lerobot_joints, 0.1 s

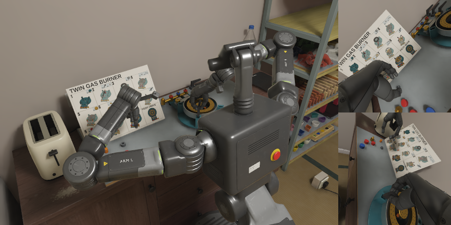R joints 135 44 -109 137 81 -51 50, 373 -61 146, 7 -3 -100, 66 75 2, 6, tips 15 37 124, 23 58 125, 6 56 125, -10 43 56, -22 42 51. L joints 104 74 -71 132 81 -80 44, 421 252 168, 0 0 -100, -97 26 0, 34, tips 15 -23 124, 23 -71 126, 6 -71 126, -10 -40 66, -22 -39 60. Torso joints 186. Base. Camera -426 557 847, 71 -40 -59, -53 -85 -5
{"right_j1.pos": 135.5, "right_j2.pos": 44.4, "right_j3.pos": -109.2, "right_j4.pos": 136.8, "right_j5.pos": 80.7, "right_j6.pos": -51.3, "right_j7.pos": 50.4, "right_grip.pos": 6, "right_thumb_x.pos": 14.8, "right_thumb_y.pos": 36.5, "right_thumb_z.pos": 123.7, "right_index_x.pos": 23.4, "right_index_y.pos": 57.6, "right_index_z.pos": 124.5, "right_middle_x.pos": 6.2, "right_middle_y.pos": 56.5, "right_middle_z.pos": 124.6, "right_ring_x.pos": -10.4, "right_ring_y.pos": 43.1, "right_ring_z.pos": 55.9, "right_little_x.pos": -22.0, "right_little_y.pos": 42.1, "right_little_z.pos": 50.7, "left_j1.pos": 103.8, "left_j2.pos": 74.0, "left_j3.pos": -71.3, "left_j4.pos": 131.5, "left_j5.pos": 81.1, "left_j6.pos": -79.5, "left_j7.pos": 43.8, "left_grip.pos": 35, "left_thumb_x.pos": 15.2, "left_thumb_y.pos": -22.8, "left_thumb_z.pos": 124.2, "left_index_x.pos": 23.3, "left_index_y.pos": -71.5, "left_index_z.pos": 125.5, "left_middle_x.pos": 6.5, "left_middle_y.pos": -71.1, "left_middle_z.pos": 125.5, "left_ring_x.pos": -10.0, "left_ring_y.pos": -40.2, "left_ring_z.pos": 66.0, "left_little_x.pos": -21.6, "left_little_y.pos": -38.7, "left_little_z.pos": 59.5, "t1.pos": 186.0, "forward.pos": 0.0, "left.pos": 0.0, "turn_left.pos": 0.0}

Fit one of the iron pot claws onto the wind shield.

{"right_j1.pos": 133.9, "right_j2.pos": 43.9, "right_j3.pos": -110.0, "right_j4.pos": 137.1, "right_j5.pos": 78.2, "right_j6.pos": -51.3, "right_j7.pos": 51.6, "right_grip.pos": 0, "right_thumb_x.pos": 13.9, "right_thumb_y.pos": 48.5, "right_thumb_z.pos": 119.7, "right_index_x.pos": 23.2, "right_index_y.pos": 53.5, "right_index_z.pos": 123.4, "right_middle_x.pos": 5.8, "right_middle_y.pos": 49.7, "right_middle_z.pos": 121.1, "right_ring_x.pos": -9.8, "right_ring_y.pos": 42.5, "right_ring_z.pos": 55.7, "right_little_x.pos": -21.6, "right_little_y.pos": 42.1, "right_little_z.pos": 50.6, "left_j1.pos": 103.8, "left_j2.pos": 74.0, "left_j3.pos": -71.3, "left_j4.pos": 131.5, "left_j5.pos": 81.1, "left_j6.pos": -79.5, "left_j7.pos": 43.8, "left_grip.pos": 35, "left_thumb_x.pos": 14.9, "left_thumb_y.pos": -22.0, "left_thumb_z.pos": 124.1, "left_index_x.pos": 23.3, "left_index_y.pos": -71.5, "left_index_z.pos": 125.5, "left_middle_x.pos": 6.5, "left_middle_y.pos": -71.1, "left_middle_z.pos": 125.5, "left_ring_x.pos": -10.0, "left_ring_y.pos": -40.3, "left_ring_z.pos": 65.5, "left_little_x.pos": -21.4, "left_little_y.pos": -38.7, "left_little_z.pos": 59.5, "t1.pos": 186.0, "forward.pos": -0.1, "left.pos": 0.0, "turn_left.pos": 0.0}
